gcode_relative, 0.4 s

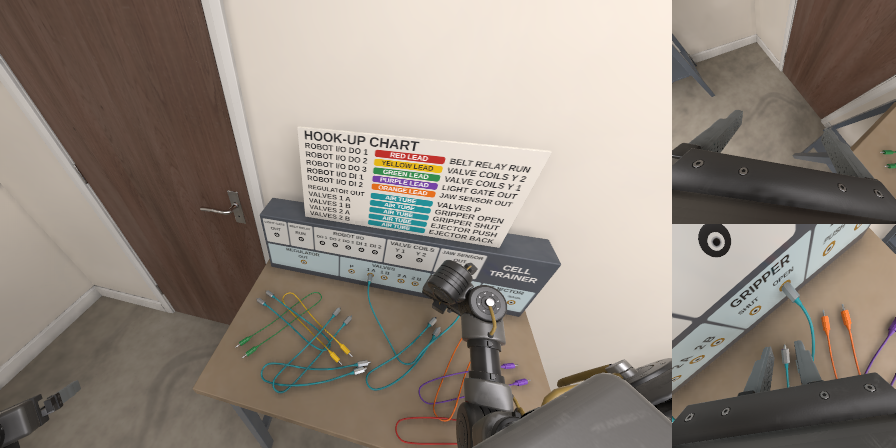R 434 -485 945, 19 -36 -91, -89 -46 0, 30. L 493 433 1041, 68 10 -73, 15 -99 0, 110. Base. Head -22 40. Camera 131 -29 1626, 71 -28 -64, -37 -93 0

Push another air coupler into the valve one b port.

T1 G91 G1 X-0.8 Y14.4 Z-26.6 A2.3 B1.0 C-5.8 S29.8
